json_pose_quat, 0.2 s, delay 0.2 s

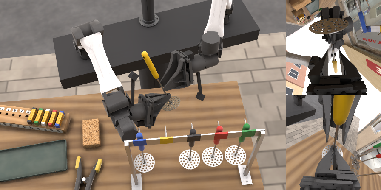R 457 -65 197, -10 94 -32, 89 23 40, 4. L 443 -71 236, 16 -98 9, 90 18 39, 32. Camera 1116 -247 1228, -55 8 -83, 26 96 -8
{"right": {"position": [0.457, -0.065, 0.197], "rotation": [0.339, -0.402, -0.706, -0.474], "gripper": 0.004}, "left": {"position": [0.443, -0.071, 0.236], "rotation": [0.647, 0.530, 0.417, -0.356], "gripper": 0.032}}

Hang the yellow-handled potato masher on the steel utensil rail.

{"right": {"gripper": 0.000}, "left": {"position": [0.445, -0.082, 0.234], "rotation": [0.645, 0.531, 0.418, -0.356]}}
